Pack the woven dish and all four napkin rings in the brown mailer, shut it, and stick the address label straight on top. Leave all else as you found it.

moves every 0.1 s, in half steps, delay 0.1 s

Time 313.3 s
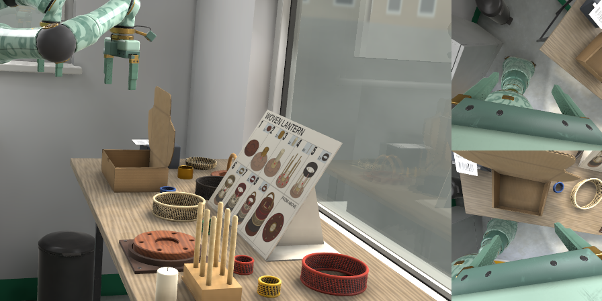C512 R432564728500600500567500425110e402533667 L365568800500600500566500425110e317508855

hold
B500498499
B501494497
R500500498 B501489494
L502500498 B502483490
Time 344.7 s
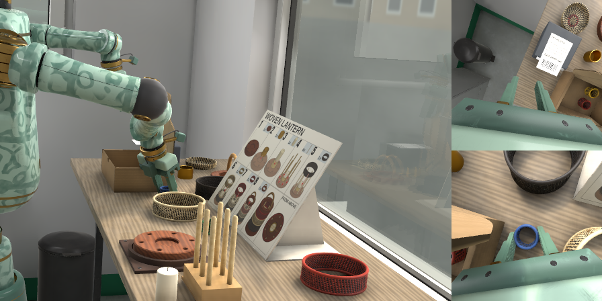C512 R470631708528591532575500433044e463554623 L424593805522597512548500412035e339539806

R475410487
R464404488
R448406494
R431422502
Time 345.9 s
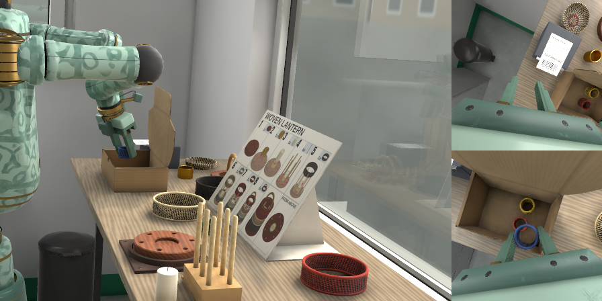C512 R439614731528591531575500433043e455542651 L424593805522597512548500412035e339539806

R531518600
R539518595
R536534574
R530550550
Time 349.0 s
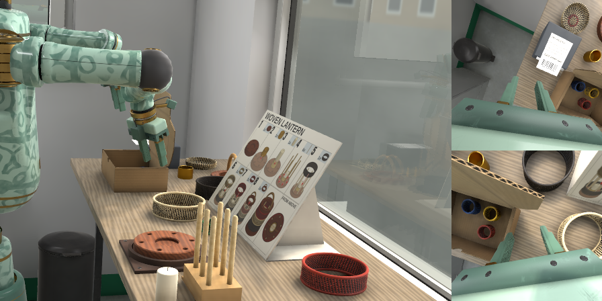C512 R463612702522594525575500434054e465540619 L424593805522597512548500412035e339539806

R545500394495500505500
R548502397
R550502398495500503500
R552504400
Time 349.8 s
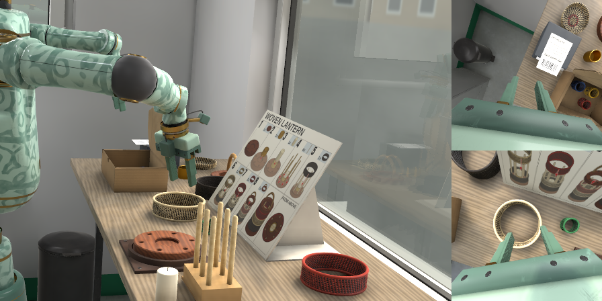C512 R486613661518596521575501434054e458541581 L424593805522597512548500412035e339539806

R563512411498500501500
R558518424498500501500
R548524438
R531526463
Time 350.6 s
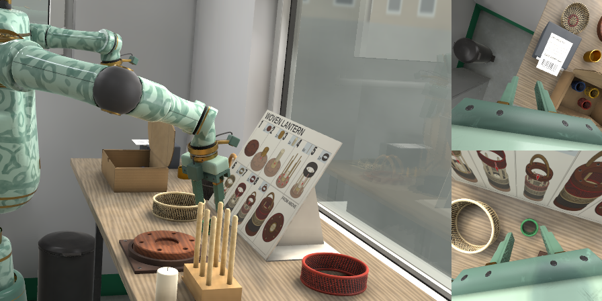C512 R501620643517597520575501434054e453546573 L424593805522597512548500412035e339539806

hold
hold
R504520499500500500517e504502507
R509540498
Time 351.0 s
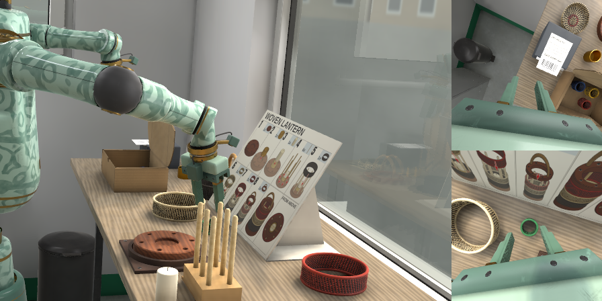C512 R501622643517597519575500434070e454546574 L423593805522597512548500412035e339539806

R509546498
R504542501
R501538502
R503534503
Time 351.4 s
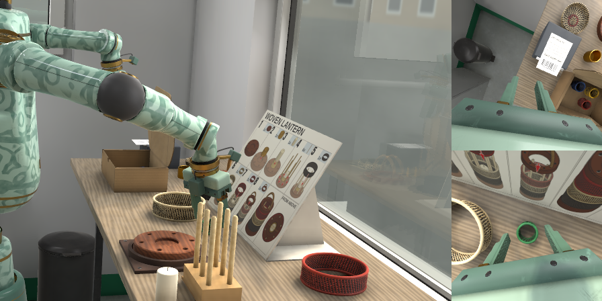C512 R502631643517597519575500434071e455550577 L424593805522597512548500412035e339539806

R502520501
R500506500
hold
hold
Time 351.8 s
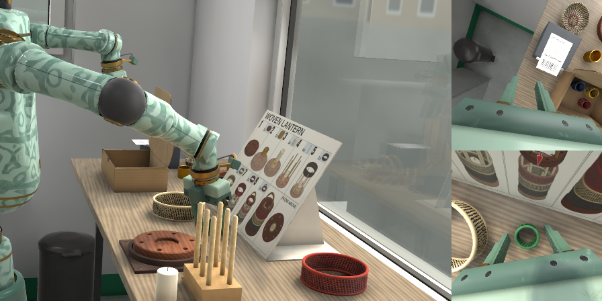C512 R503634643517597519575500434071e455552578 L424593805522597512548500412035e339539806

R500500500500500500466
hold
hold
hold
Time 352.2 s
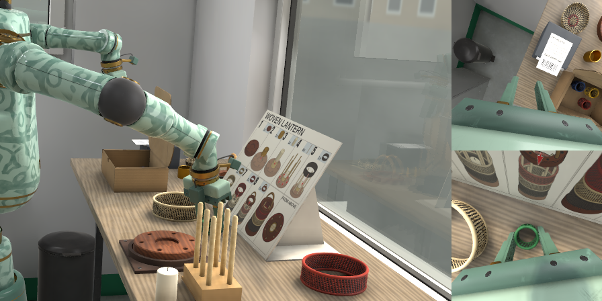C512 R503634643517597519575500434044e455552578 L424593805522597512548500412035e339539806

hold
hold
R500498500500500500490
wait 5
R488466505
R477434517
R462424540
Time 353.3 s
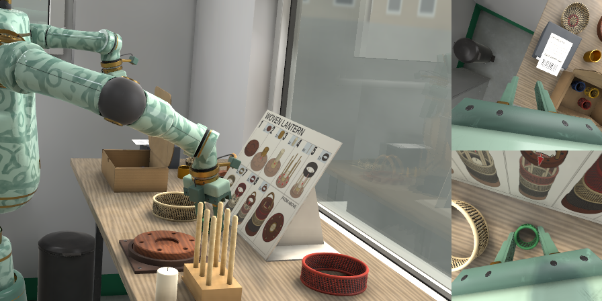C512 R502629644517597519575500434044e455548576 L424593805522597512548500412035e339539806

R450434563500500500500
R441448581
R438464591e524474548
R438474593e527478561
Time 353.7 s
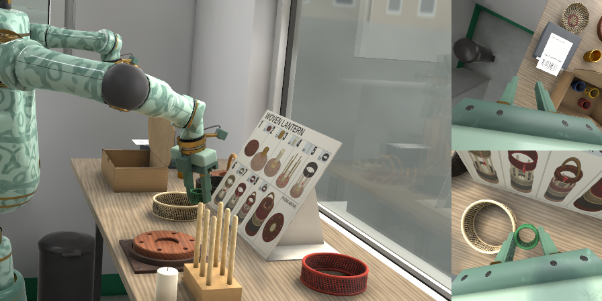C512 R490617658517597519575500434044e458543583 L424593805522597512548500412035e339539806

R440478594e526482571
R439482595e524486579
R439482597e522486589
R440486598502500499500e517488592
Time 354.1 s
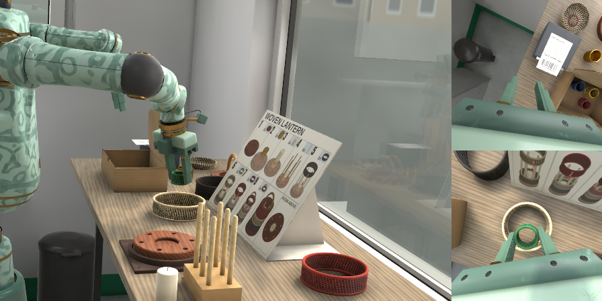C512 R477613677517597519575500434044e463539599 L424593805522597512548500412035e339539806

R444488601
R446492599
R444494599
R442496598
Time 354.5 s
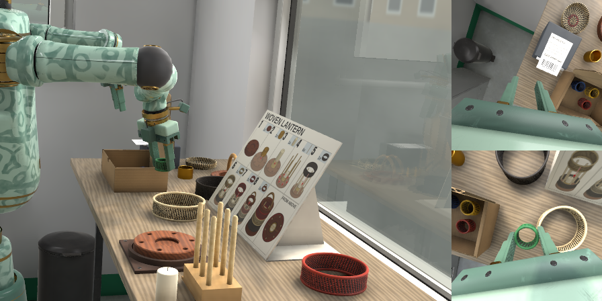C512 R465611698517597519575500433044e464537621 L424593805522597512548500412035e339539806

R441498598
R441500598
R441502596
R439506597
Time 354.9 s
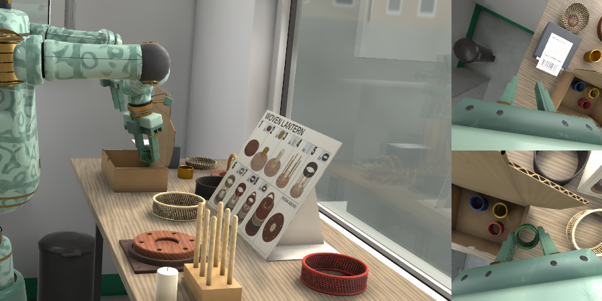C512 R452611719517597519575500433044e459538643 L424593805522597512548500412035e339539806

R439512595
R444524593
R449536588
R462550573
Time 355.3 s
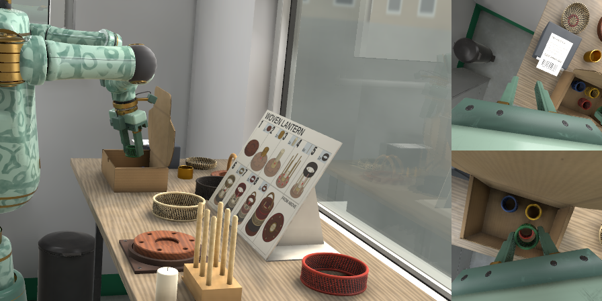C512 R441614736517597518575500433044e451542658 L423593805522597512548500412035e339539806

R476554550
R488552530e469552525
R495546517e475570508
R502542509e479586494
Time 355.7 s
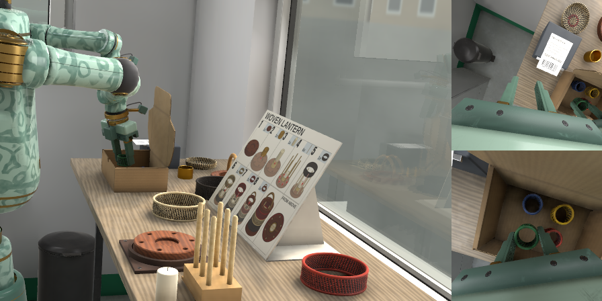C512 R434625749517597519575500433044e439556670 L424593805522597512548500412035e339539806

R503540505501500498500e472592490
R504528499e480564490
Re491528494
hold
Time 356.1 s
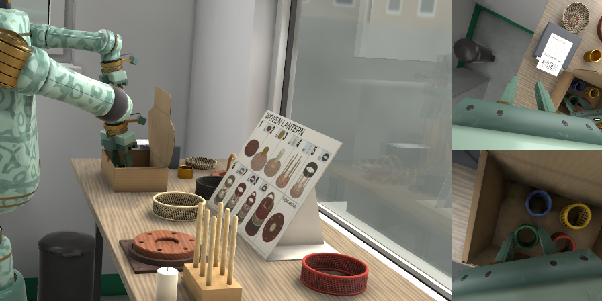C512 R434632750517597519574500433044e435568668 L424593805522597512548500412035e339539806

hold
hold
hold
R501500498500500500511
hold
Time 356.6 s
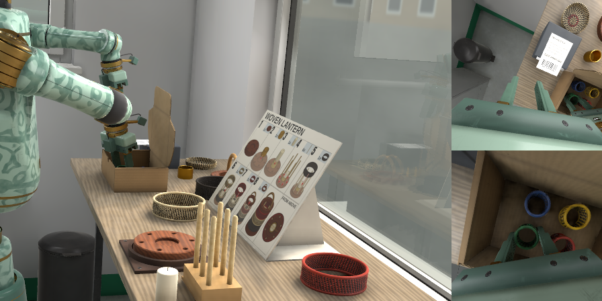C512 R434632750517597520575500433044e435569668 L424593805522597512548500412035e339539806

hold
hold
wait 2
R497468497502492499500 L528510503501498498500
R495436495507484498500 L559520510503496497500
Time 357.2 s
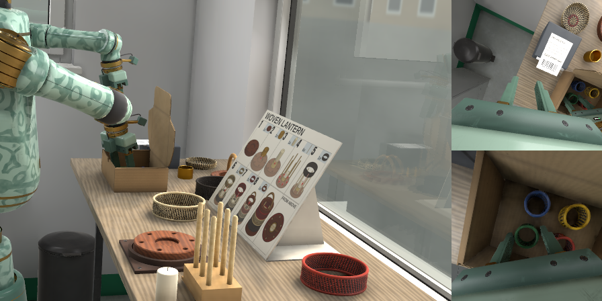C512 R434632750517597520575500434055e436568667 L424593806523597512548500412035e341539806

R498418491511474497500 L580528519503494497500
R500412485515464498500 L587530530503494497500
R501406480519458497500 L592530537503494495500
R505404472519456497500 L589528538503494495500
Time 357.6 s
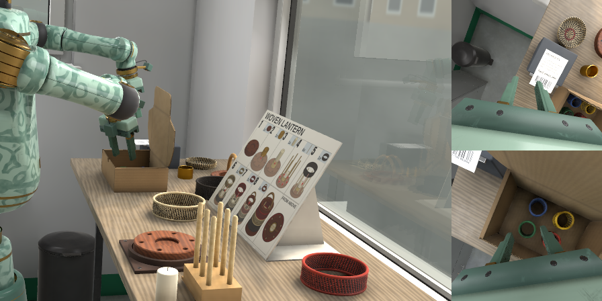C512 R434614748514594533587504452055e447563658 L441599811524596515552500414035e358539807

R512406462519456497500 L589530538503496495500
R521412452519458497500 L592530537503496495500e593506477
R530426442518460496500 L594530529503496495500e597512470
R539434432516462496500 L597528518503494495500
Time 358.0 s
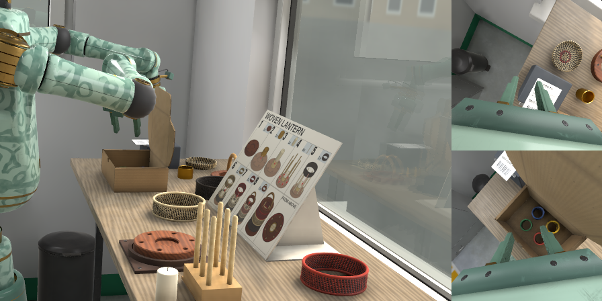C512 R437595739504587549598506481055e457559641 L460606819525595517555500416035e377541802

R545446425515466498500 L591532493503496495500
R548456422513468497500 L584530473503496495500
R550460420513470499500 L568530464
R555460426511472499500 L551530466503498497500
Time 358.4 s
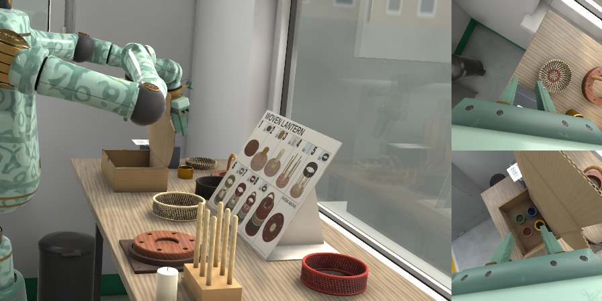C512 R448584723493581558600504506055e462560620 L478613817527594519558500418035e395547792

R562462448511476499500 L531528477
R569468467509478498500 L515526490
R572494463509480498500
R571520451507484498500
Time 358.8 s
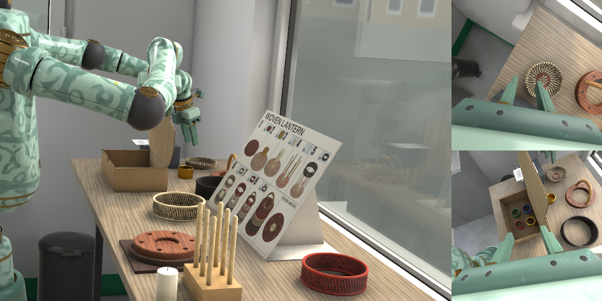C512 R462577713484577562597502523055e462560610 L484619813528594520558500419035e400550788

R560532446504488499500 L501498498
R545528454504492499500
R526516474
L498500501
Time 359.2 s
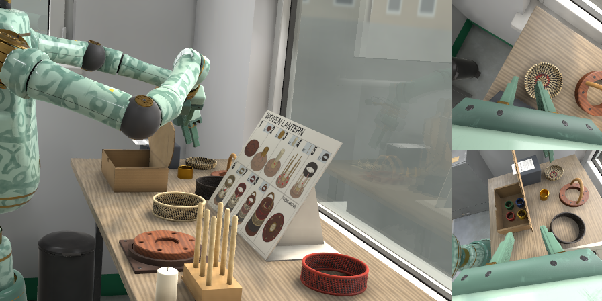C512 R474583704479574564595500531055e460565604 L485619813528594520558500419035e400550788

hold
hold
hold
hold
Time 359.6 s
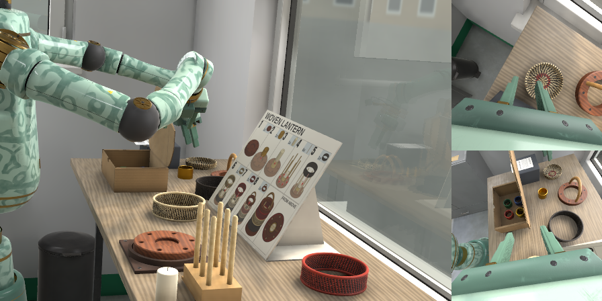C512 R474584703479574564595500531055e460564604 L484619813528594520558500419035e400550788

hold
L499496498
hold
L500498500
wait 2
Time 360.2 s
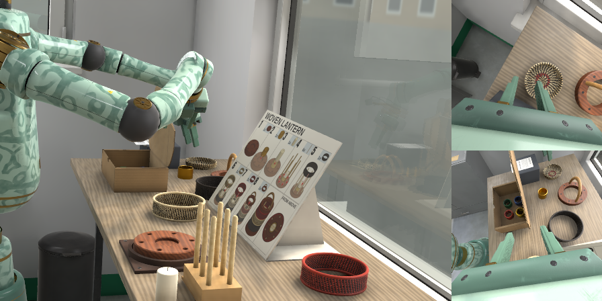C512 R474584703479574564595500531055e460564604 L484619813528594520558500419035e400550788

L501520498
L501540496
R500500500 L503546497
L504540501
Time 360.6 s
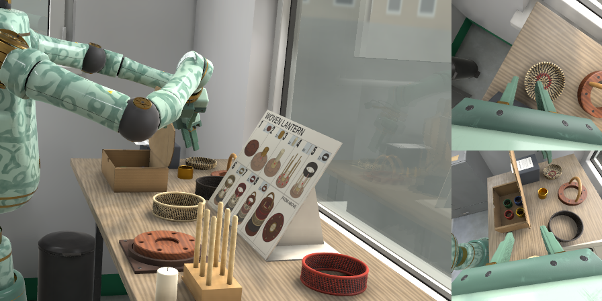C512 R474584703479574564595500531055e460564604 L485624812528594520558500419035e401554786

L503536503
L504534501
L502520501
hold
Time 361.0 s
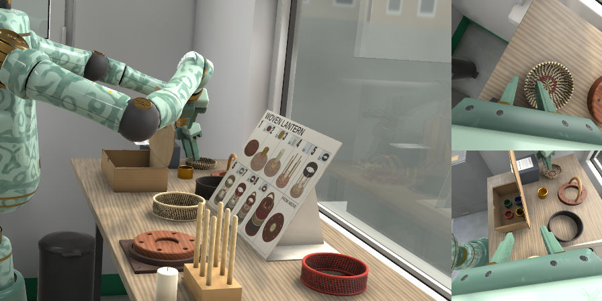C512 R474584703479574564595500531055e460564604 L486632813528594520558500419035e404558782

hold
hold
L500498500500498500465
hold
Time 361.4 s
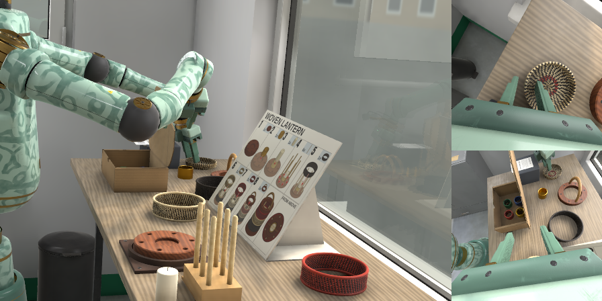C512 R474584703479574564595500531055e460564604 L486632813528594520558500419033e404558782

L500498500500500500500
hold
hold
hold
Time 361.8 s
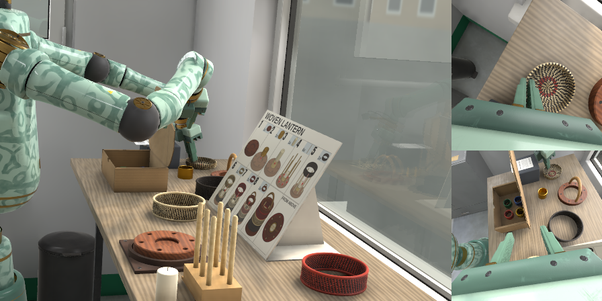C512 R474584703479574564595500531055e460564604 L486632813528594520559499419005e404558782

L495470509
L491436518e480458528
L483408526e471442540
L471402530
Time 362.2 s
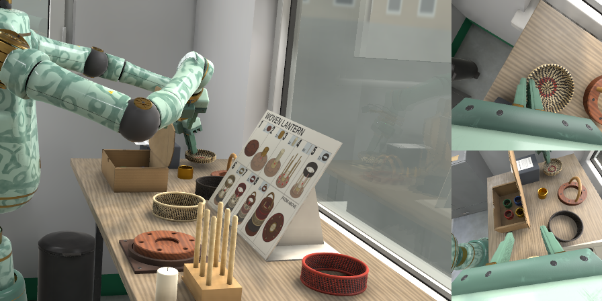C512 R474584703479574564595500531055e460564604 L484621816528594520559500419004e401551787

L451412535500504500500
L430430537500506500500
L408454535498508501500
L395472528498510501500
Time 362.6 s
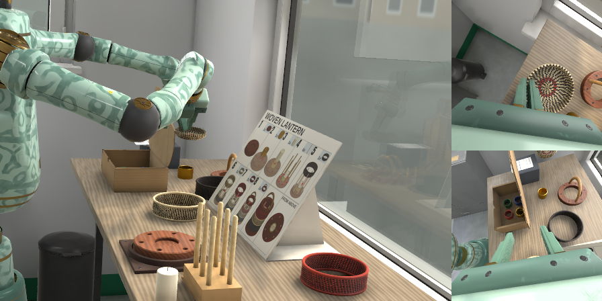C512 R474584703479574564595500531055e460564604 L471606824529594520556500417004e384543799

L389486512498510501500
L389490495498510499500
L392494479500510500500
L393498465499510502500
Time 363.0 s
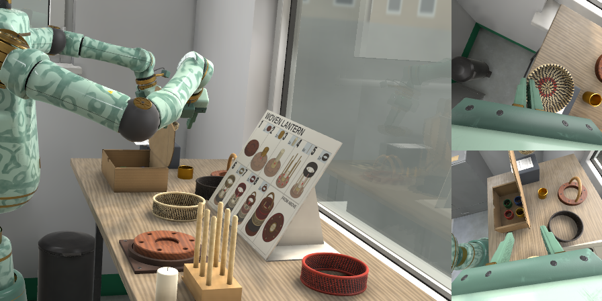C512 R474584703479574564595500531055e460564604 L448604823531593518549500413004e359541806

L398500450499512502500
L409500436498512501500
L429502419498512501500
L451502404498512501500
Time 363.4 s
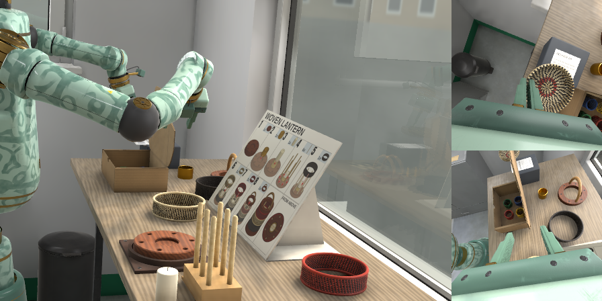C512 R474584703479574564595500531055e460564604 L429604810532594515542500409004e339542806

L479504393499510502500
L501504388499510502500
L514502386499510502500e552498506
L521500390498510499500e565494503
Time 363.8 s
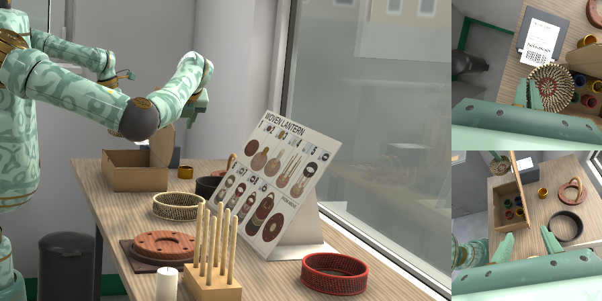C512 R474584703479574564595500531055e460564604 L428605787532594513535501406004e343542807

L529496392
L533494391498504499500
L541492395
L544496400
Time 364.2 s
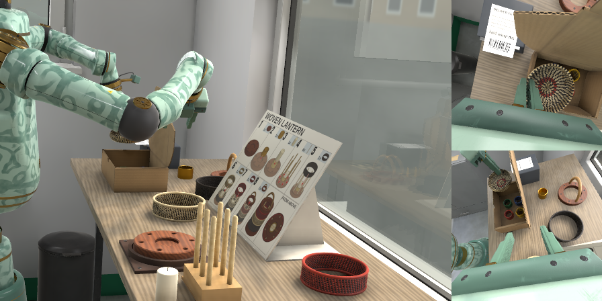C512 R474584703479574564595500531055e460564604 L435604765532594511532500405004e363541806

L537518423500500500500
L528540450
L516542477
L507534496
